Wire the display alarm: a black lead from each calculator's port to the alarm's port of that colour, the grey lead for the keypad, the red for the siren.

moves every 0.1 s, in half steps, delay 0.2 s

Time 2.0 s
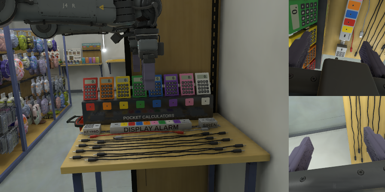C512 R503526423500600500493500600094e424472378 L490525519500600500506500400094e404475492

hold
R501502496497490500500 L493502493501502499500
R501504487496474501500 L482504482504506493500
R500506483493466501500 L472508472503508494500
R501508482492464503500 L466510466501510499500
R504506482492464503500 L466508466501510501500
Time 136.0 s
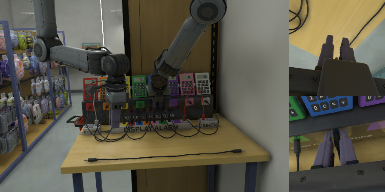C512 R512566527495571570600500507016e546468427 L471565450489599509537512408016e403498496

R509496422500502500500 L474510443482518519500
R507490418500506500500 L474522447485520522500
R506478416498514500500 L478534459485520524500
R508468412498526502500 L479546469485520524500
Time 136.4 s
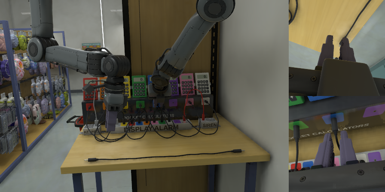C512 R513565520496571570600500506016e551467419 L469566445483599503530508405016e401498487

R515466409498532502500 L481554478489520526500
R524472412498534502500 L486552484494518527500
R536482422498536502500 L493534493497514521500
R543494431498536500500e502496453 L498512498
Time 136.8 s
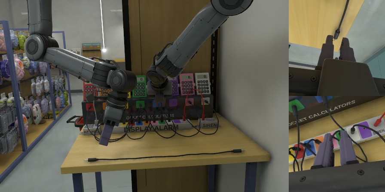C512 R515558497507572569599501489016e555465402 L463576436462592496512501401016e407496475

R546502439496536501500 L498502502500500502500
R550504440498538502500
R554502440498538502500
R554504438496536503500
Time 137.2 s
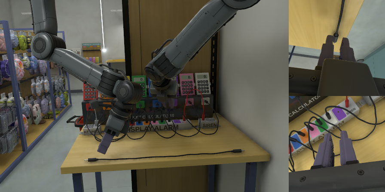C512 R524556481524574563593502462016e556464390 L462581435453588498505500400016e413496472

R552504440498536502500
R552504440498536500500
R550510440496536501500
R551514444496536503500
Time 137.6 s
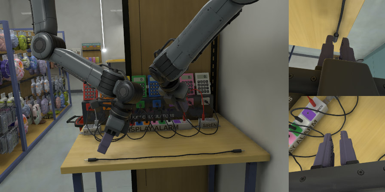C512 R536557468539575553578503438016e555463381 L462581435453588498506500400016e413496472

R552520450498538502500
R550526455498538500500
R549534459496536503500
R549540463496536503500
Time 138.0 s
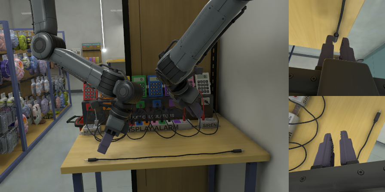C512 R548560455551577538557503418016e553463375 L462581435453588498506500400016e413496472

R550546467496536503500
R546552471498536502500
R549554473498536502500
R547554473496536503500
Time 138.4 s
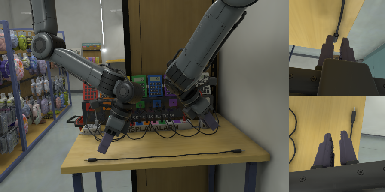C512 R559569447558579521532501405016e550466373 L462581435453588498506500400016e413496472

R533540479496526503500
R513516492
R502502498500502500500
hold
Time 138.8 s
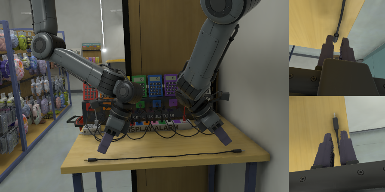C512 R568580441560580505508500400016e544473375 L462581435453588498506500400016e413496472

hold
R513508504501500494500 L488508500
R535518507501500482500 L467522499
R540522509501500480500 L462528499500498500500
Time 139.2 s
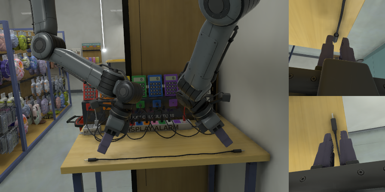C512 R569580441560580504507500400016e544473375 L462581435453588498506500400016e413496472

R529522508502498486500 L472524500
R521520503501498492500 L486520498
R512520502499500496500 L492520497
R504516501 L496514501
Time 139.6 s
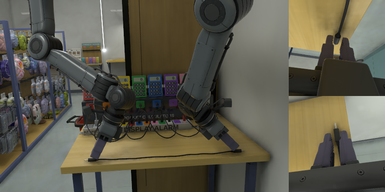C512 R576585442569572505507500400016e543477383 L455586435453588497507500400016e410496473

R500506500
hold
R502502498500500500484 L500502500500500500484
hold
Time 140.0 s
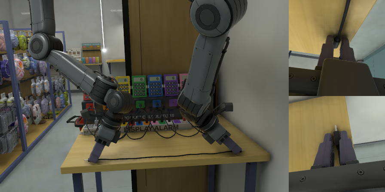C512 R577588443571571505507500400016e541478385 L454588434453588497507500400016e410496473

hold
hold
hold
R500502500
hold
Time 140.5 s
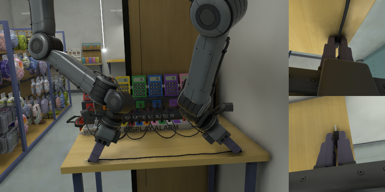C512 R577588443571571505507500400011e541478385 L454588434453588497506500400010e410496473

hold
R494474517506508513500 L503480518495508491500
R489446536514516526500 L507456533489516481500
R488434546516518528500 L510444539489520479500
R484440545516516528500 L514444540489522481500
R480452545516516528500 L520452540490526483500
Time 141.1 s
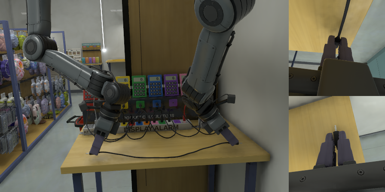C512 R576580448562578505499507400011e543476380 L455582439461592496498495400010e403497477

R476464544516518528500 L526464541492528485500
R470472547514518528500 L534472540494528487500
R466476545514516530500 L536478539496528488500
R466478547516516530500 L538480539498530488500
